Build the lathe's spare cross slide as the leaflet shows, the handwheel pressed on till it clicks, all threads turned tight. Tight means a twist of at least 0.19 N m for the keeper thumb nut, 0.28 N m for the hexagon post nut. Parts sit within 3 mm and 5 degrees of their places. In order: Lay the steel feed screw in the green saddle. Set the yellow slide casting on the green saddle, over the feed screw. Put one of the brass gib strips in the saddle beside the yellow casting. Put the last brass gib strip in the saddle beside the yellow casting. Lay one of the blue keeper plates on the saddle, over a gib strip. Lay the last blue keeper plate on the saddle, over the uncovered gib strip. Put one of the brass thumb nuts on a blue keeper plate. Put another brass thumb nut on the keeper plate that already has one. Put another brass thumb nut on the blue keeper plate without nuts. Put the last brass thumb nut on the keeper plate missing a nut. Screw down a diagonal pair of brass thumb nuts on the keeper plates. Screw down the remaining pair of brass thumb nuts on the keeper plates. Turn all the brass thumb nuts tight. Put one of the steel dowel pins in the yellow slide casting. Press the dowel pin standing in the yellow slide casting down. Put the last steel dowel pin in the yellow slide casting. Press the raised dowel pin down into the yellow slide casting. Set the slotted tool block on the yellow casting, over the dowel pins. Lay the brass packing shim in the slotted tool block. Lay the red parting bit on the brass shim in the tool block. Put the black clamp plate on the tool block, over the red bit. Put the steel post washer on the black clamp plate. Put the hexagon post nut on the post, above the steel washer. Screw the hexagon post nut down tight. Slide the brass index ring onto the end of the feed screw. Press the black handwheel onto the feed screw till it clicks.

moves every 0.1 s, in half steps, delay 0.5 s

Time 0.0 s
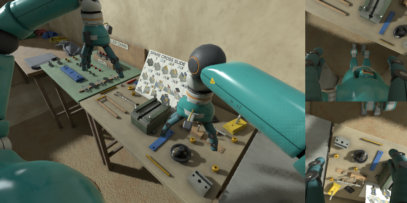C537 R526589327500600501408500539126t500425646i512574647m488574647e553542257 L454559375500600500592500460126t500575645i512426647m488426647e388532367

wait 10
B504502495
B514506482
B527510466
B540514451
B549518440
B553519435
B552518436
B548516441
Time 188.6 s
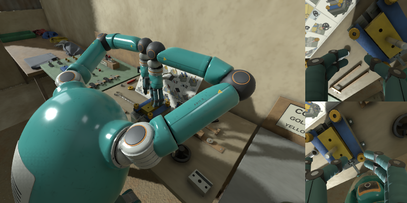C537 R501610394501600501534501406032t500475645i512524646m488524647e561558350 L493614431500600500502500400032t500525645i512476647m488476647e433566473

hold
hold
hold
R501500502 L500500500
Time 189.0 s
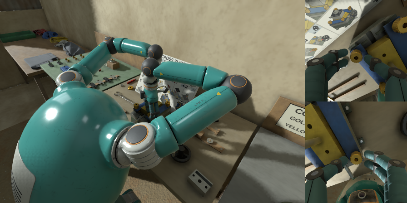C537 R497622391500600501541501409032t500475645i512524646m488524647e562563352 L501621431500600500510500401032t500525645i512476647m488476647e440570472

hold
R501500502
hold
hold
hold
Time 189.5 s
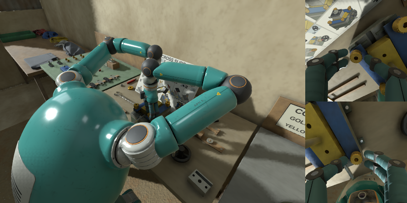C537 R497622390500600501541501409032t500475645i512524646m488524647e562564352 L501621431501600501510501401032t500525645i512476647m488476647e440570472

R499504498t500504500i500496500m500495500 L500504500t500496500i500505500m500505500
R499506498 L503506500
R499506498m500495500 Lt500496500i500505500m500505500
Rt500504500i500496500m500495500 L500502500497500500500t500496500i500505500m500505500
R500500500t500504500i500496500m500495500 Lt500496500i500505500m500505500
Rm500495500 Lt500496500i500505500m500505500
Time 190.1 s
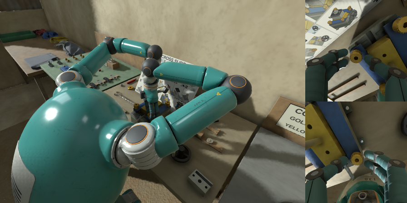C537 R498622391500600501541501409032t500475645i512524646m488524647e562564352 L501621431501600501510501401032t500525645i512476647m488476647e440570472

R500498500499500498500t500499500i500496500m500495500 Lt500501500i500505500m500505500
Ri500496500m500498500 Lt500499500i500501500m500501500
R500500500i500496500m500500499 Lt500484494i500511495m500512495
Rt500508497i500495498m500493497 Lt500469484i500522489m500523489
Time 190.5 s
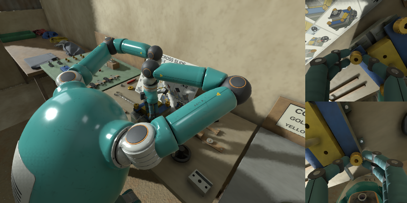C537 R497623390500600501541501409023t500479645i512520646m488519647e562564353 L501622431501600500510500400022t500521645i512481647m488481647e440570472

Rt500524490i500484493m500481492 L500500500t500461474i500530483m500531482
Rt500535481i500474487m500473487 L500498500500508500500t500462475
Rt500528486i500479490m500478490 L501498502500516500500i500530484m500531483
Ri500479490 L501498502500520500500
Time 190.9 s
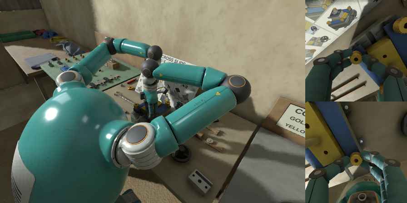C537 R497623390500600501541500409019t500479645i512516646m488515647e562564353 L501622431501600500510500401018t500520646i512485647m488485647e439571473

L498498501500522500500
L498498501500522500500
Rt500530483i500476488m500476488 L500498503500520500500
R500500500t500534480i500473486m500473486 L500500500500500500500
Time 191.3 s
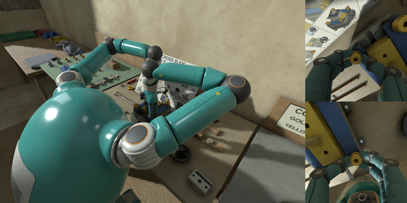C537 R497623390500600501541500409013t500483644i512514646m488512646e562564353 L501622431501600500506500400013t500517644i512486646m488486646e440571473

L500500500500492500500
hold
Rt500533480
hold
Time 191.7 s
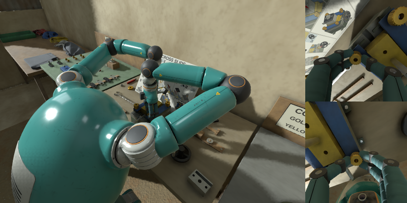C537 R497623390500600501541500409013t500482644i512514646m488512646e562564353 L501622431501600500493500400012t500517644i512487646m488487646e440572473

Rt500532481i500474487m500474487
R500500500500506500500t500529484i500477489m500477489
R500500500500514500500t500527486i500478490m500479490
R500500500500520500500t500526486i500479490
R500500500500522500500
R500500500500520500500
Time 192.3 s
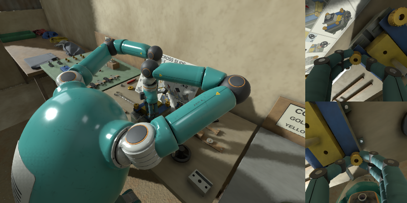C537 R497623390500600501541500409013t500483644i512514646m488512646e562564353 L501622431501600500493500400012t500516644i512487646m488486646e440572473

R500500500500520500500t500529484i500476488m500477488
R500500500500520500500t500533481i500473486m500474486
R500500500501520502500t500536477i500471484m500471484
R500500500501520502500i500470484
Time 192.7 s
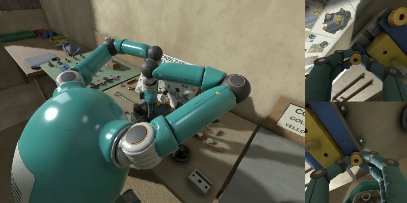C537 R497623390501600500530500405013t500483644i512514646m488512646e562564353 L501622431501600500493500400012t500516644i512487646m488486646e440572473

R499500498502520499500
R499500498502520499500
R500500500500520500500
R500500500500522500500
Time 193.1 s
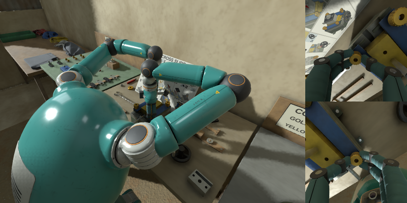C537 R497623391500600500516500401013t500483644i512514646m488512646e561563353 L501622431501600500493500400012t500516644i512487646m488486646e440572473

R499500498500522500500
R499500498500516500500
R499500498500510500500
R499500498500508500500
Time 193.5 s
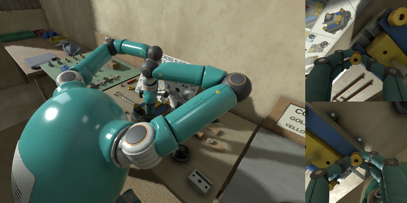C537 R497623391501600501502501400013t500483644i512514646m488512646e561562352 L501622431501600500493500400012t500516644i512487646m488486646e440572473

R499500498500508500500
R499500498500508500500
R499500498500508500500
R499500498500508500500
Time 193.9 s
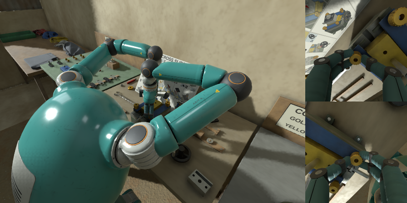C537 R497623391501600500487501401013t500483644i512514646m488512646e561561352 L501622431501600500493500400012t500516644i512487646m488486646e440572473

R499500498500508500500
R499500498500508500500
R500500497501508502500
R500500497501506502500
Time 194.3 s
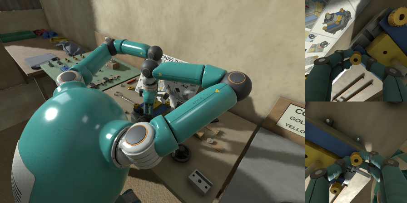C537 R497623391501600500482500402013t500483644i512514646m488512646e561561352 L501622431501600500493500400012t500516644i512487646m488486646e440572473

R499500498500506500500
R499500498499508498500e496486498
R499500498500510500500e496488495
R500500500500498500500e504510502 L500500500500500500500
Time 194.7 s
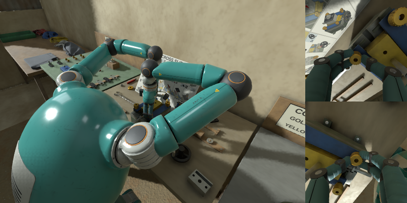C537 R497623391501600500477500403013t500483644i512514646m488512646e561560352 L501622431501600500493500400012t500516644i512487646m488486646e440572473

Re504508502
hold
hold
hold
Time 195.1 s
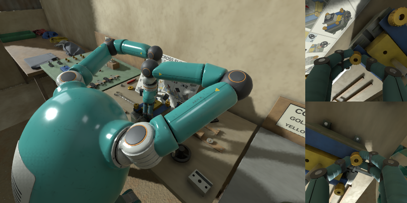C537 R497623391500600500472500404013t500483644i512514646m488512646e561559352 L501622431501600500493500400012t500517644i512487646m488486646e440572473

R500496500t500523489i500481492m500482492 L500496500t500476488i500518492m500520491
R500492500t500504499i500496499m500497499 L500492500500500500500t500496499i500503499m500504499
Rt500499500i500501500m500501500 Lt500501500i500499500m500499500
Rt500498500i500502500m500502500 Lt500502500i500498500m500498500
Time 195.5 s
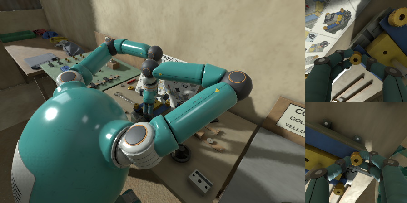C537 R497623391500600500474500403013t500483644i512514646m488512646e561560352 L501622431501600500494500400012t500516644i512487646m488486646e440572473

Rt500497499i500503499m500502499 Lt500502499i500497499m500497499
Rm500502499 Lt500502499i500497499m500497499
Lt500502499
Rt500501500 Lt500501500
R500496500t500499500i500505500m500507500 L498496501t500500501i500497501m500497501
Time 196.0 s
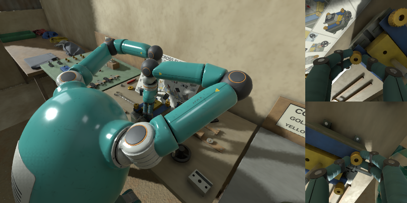C537 R497623391500600500474500403017t500481645i512516647m488514647e561560352 L501622431500600500494500400017t500519645i512485646m488484647e440571472

R504474502t500497501i500505501m500507501 L490472507t500501501i500497501
R511454509500504500500i500505501m500507501 L476452518i500497501
R533460533500516500500t500497501 L447470543
R555476556500526500500 L422500566m500499500
R568492570500530500500 L410522577i500499500
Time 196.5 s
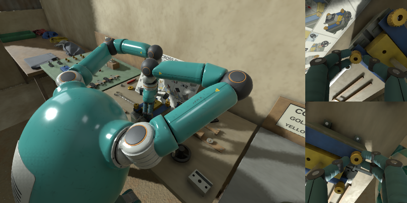C537 R497622391500600500474500403022t500478644i512518646m488516646e561559352 L501621431501600500494500400022t500521644i512482645m488481646e440571472

R573502573502532499500 L411528574e382512521
R568514567502530499500 L422526563
R557524555503526500500 L441520548
R535534534502516499500 L468512528
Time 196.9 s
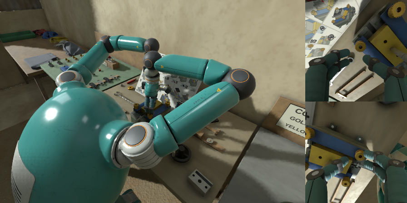C537 R501615394500600500469500405030t500476645i512523647m488524646e561557349 L495615436501600500494500400026t500522645i512479646m488479647e433569475

R512540513e502510506 L491504509
R501526502e501504502
R499508498
hold
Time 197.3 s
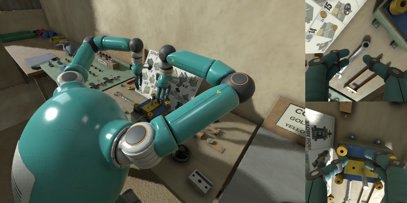C537 R515614408500600500450500414032t500475645i512524647m488524647e562561350 L478619450501600500494500400026t500522645i512478646m488478647e408572479

hold
R501504502t500503500i500496500m500496500
R501506502500502500500t500504500i500495500m500495500 L500500500
Rt500504500i500495500m500495500
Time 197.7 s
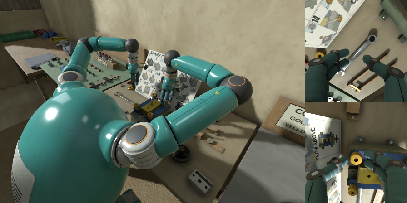C537 R521622414500600501442501419032t500475645i512524647m488524647e563564352 L472621455501600500494500400026t500522645i512478646m488478647e402572479

R500502500501500502500t500504500i500495500m500495500
Rt500504500i500495500m500495500
R500500500500498500500t500504500i500495500m500495500
Rt500499500i500495500m500495500
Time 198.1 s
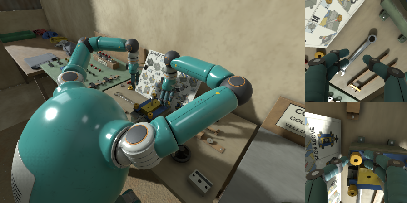C537 R521623414501600501442501419029t500476645i512522647m488523647e563564352 L472621455500600500494501400026t500522645i512478646m488478647e402572479

Rt500501500i500499500m500499500
Rt500516493i500488495m500489495
R501500502t500531484i500477489m500478489
R501500502500502500500t500539475i500469483m500470484
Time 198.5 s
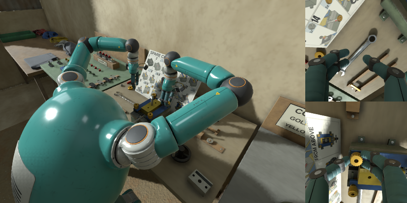C537 R521623414500600501441501419019t500480645i512516647m488517647e563565351 L472621455500600501494501400026t500522645i512478646m488478647e402572479

R500498500500510500500m500471484
R500498500500516500500i500469483m500471484
R499498498500520500500
R499498498500522500500t500536477
R499498498500522500500
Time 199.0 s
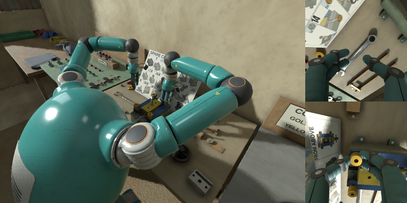C537 R521623414500600501442501419014t500483645i512514646m488514646e563565352 L472622455500600500494500400026t500522645i512478646m488478647e402572479

R499498498500520500500
R500500500500492500500
R500500500500486500500
hold
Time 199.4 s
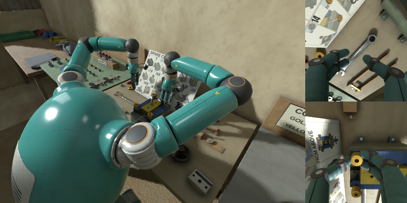C537 R521623414500600501435501424013t500484644i512514646m488513646e563564352 L472622455500600500494500400026t500522645i512478646m488478647e402572479

hold
hold
R499496498t500522489i500481492m500484493
R499492498t500502499i500498499m500498499
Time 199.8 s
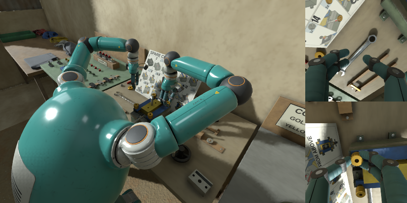C537 R521623414500600501429500429012t500484644i512514646m488513645e563564352 L472621455500600500494501400026t500522645i512478646m488478647e402572479

Rt500499500i500501500m500501500
Rt500498500i500503500m500502500
Rt500498500i500503500m500503500
Rt500498500
Rt500499499m500502499
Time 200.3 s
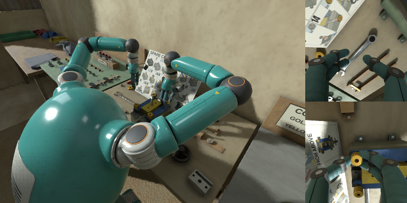C537 R521623414500600500430500428013t500483644i512514646m488513646e563565352 L472622455500600500494500400026t500522645i512478646m488478647e402572479

Ri500501500
R502496499t500502501i500499500m500500501 L501498494500502500500t500503501i500497500m500497500
R508470494500494500500t500502500i500496499m500499500 L504492468500514500500
R521450485500484500500t500515495i500486495m500489497 L508486435500528500500t500503500
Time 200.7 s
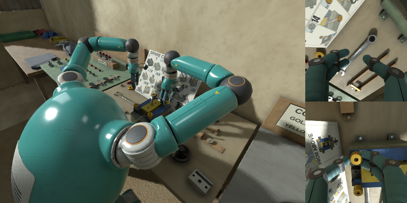C537 R521622414500600501430501428021t500479645i512518647m488517646e562564352 L472621455500600501494501400026t500522645i512478646m488478647e402572479

R551466461500462500500t500501500i500498499m500499500 L511480406500540500500
R579500438500440500500t500512496i500491497m500491497 L512476390500546500500
R592522429500430500500t500494503i500507502m500505502e533526399 L516476382500550500500e590476484
R590532427500428500500i500506502 L516478382498550501500e597472474
R587534429502428499500 L512490387498548501500
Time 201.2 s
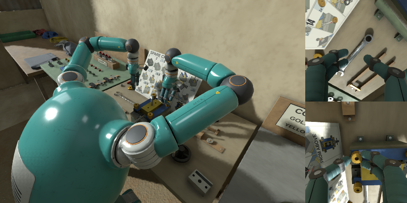C537 R522618413500600501433501426019t500481644i512516646m488517646e563563351 L472620450500600501486501401031t500524646i512476647m488476647e404572479

R585534433500430497500 L509506397500544500500
R575532443499440498500 L506528434499528498500
R557526456499454498500 L504542475497510500500
R531514478499474498500 L500532497
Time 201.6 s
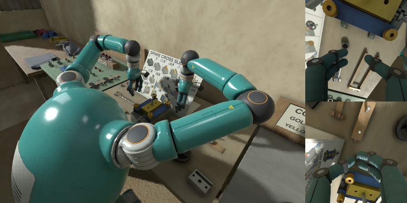C537 R540618400500600501471501404008t500487643i512512645m488512645e569566334 L476616426501600501453501412033t500526645i512475647m488475647e420568477

R508504494
R500500500500498500500
L500500500
hold
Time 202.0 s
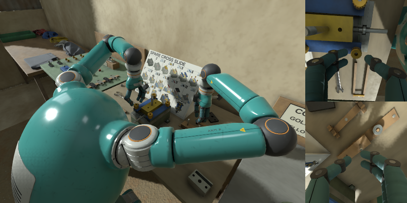C537 R556625387500600501515501401017t500482645i512517646m488517646e571572314 L478617408501600501431502427033t500526645i512475647m488475647e440567471

Lt500496500i500504500m500505500
L501502502500502500500i500505500
L502506503t500496500m500506500
Lt500496500i500505500m500506500
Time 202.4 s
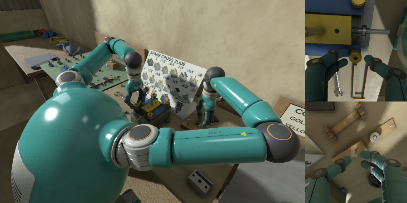C537 R560627384501600501527501404018t500482645i512517646m488517646e571573310 L478621407501600500431501428033t500526645i512475647m488475647e441569471

Lt500496500i500505500m500506500
Lt500498500i500505500m500506500
Lt500501500i500505500m500506500
Li500505500m500501500
Lt500493497i500505498m500506497
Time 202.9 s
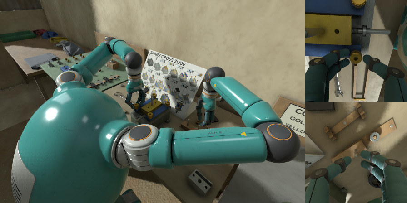C537 R560627384501600501527501404018t500482645i512517646m488517646e571573310 L478622408501600500430501428025t500522645i512479647m488480647e441570472

Lt500476490i500515493m500518492
Lt500469484i500521489m500523488
Lt500471485m500522489
L502500499502508499500i500521490
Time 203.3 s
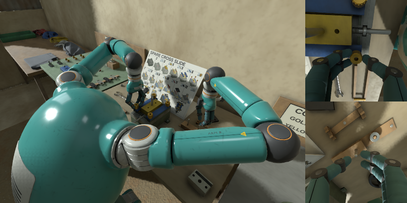C537 R560627384501600501527501404018t500482645i512517646m488517646e571573310 L478622408501600500430501428019t500520646i512484647m488485647e441570472

L502498499502516499500t500469483i500524488m500524488
L502498499500520500500t500466480i500527486m500527486e500498500
L502498499500520500500t500463477i500530484m500529484
L502498499500520500500t500463476
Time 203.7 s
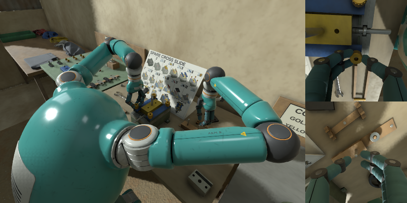C537 R560627384501600501527501404018t500482645i512517646m488517646e571573310 L478622408501600500430501428013t500518644i512487646m488488646e441570472

L502498499500520500500
L500500500500498500500i500530483
hold
hold
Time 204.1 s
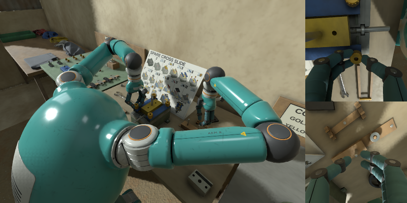C537 R560627384501600501527501404018t500482645i512517646m488517646e571573310 L478622408501600501424501435013t500518644i512487646m488489646e441570472

hold
hold
L502496499t500468481i500526486m500524487
L502492499t500485494i500512496m500511496
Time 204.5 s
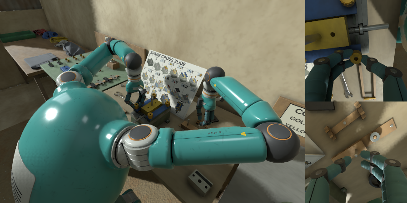C537 R560627384501600501527501404018t500482645i512517646m488517646e571573310 L478622408501600501419502441012t500517644i512486646m488489646e442571472

Lt500501500i500499500m500499500
Lt500502500i500499500m500498500
Lt500502499i500498499m500497499
Lt500502499i500497499m500497499
Lt500502500i500497500
hold
R500504500 L498498501t500500501i500497500m500497500
